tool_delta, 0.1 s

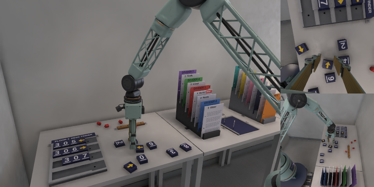R -43 575 897, -2 100 0, -11 0 99, 59. Base. Camera 639, 0 31 95, 100 0 0

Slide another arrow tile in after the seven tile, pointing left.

R463509509500498505500 B500500500
